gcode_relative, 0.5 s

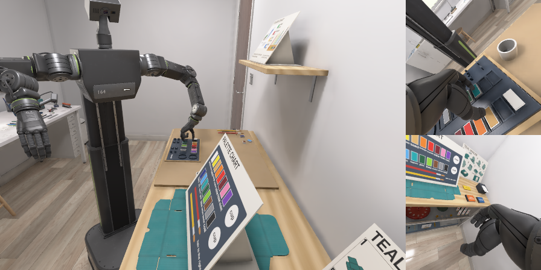R 459 -344 278, 0 0 -100, 100 2 0, 47, tips 13 9 104, 18 69 105, 3 69 105, -11 69 102, -23 71 92. L 177 379 45, 11 14 -98, 64 75 18, 28, tips 12 -12 105, 13 -68 104, 5 -37 62, -9 -35 54, -18 -32 49. Base. Camera 1198 -380 563, -71 61 -36, 64 77 3

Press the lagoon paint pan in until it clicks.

T1 G91 G1 X1.4 Y1.4 Z-0.2 A0.0 B0.0 C0.0 S46.5
T2 G91 G1 X0.6 Y1.7 Z4.4 A0.0 B0.0 C0.0 S26.1
T2 M100 (index) -0.4 1.9 0.7
T2 M100 (little) -0.2 -1.0 0.8
